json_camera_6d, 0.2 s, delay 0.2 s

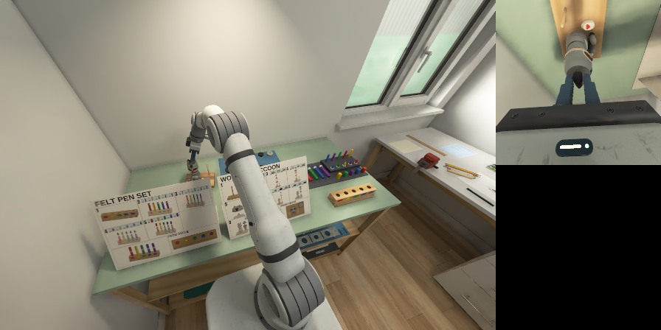R -295 -40 885, -35 72 60, 13 67 -73, 17. Base. Camera 755, 0 -73 -68
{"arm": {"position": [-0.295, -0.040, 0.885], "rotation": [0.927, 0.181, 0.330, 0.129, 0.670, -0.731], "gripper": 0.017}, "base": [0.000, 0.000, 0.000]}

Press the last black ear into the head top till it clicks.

{"arm": {"position": [-0.295, -0.032, 0.892], "rotation": [0.926, 0.181, 0.330, 0.129, 0.671, -0.730], "gripper": 0.009}, "base": [0.000, 0.000, 0.000]}
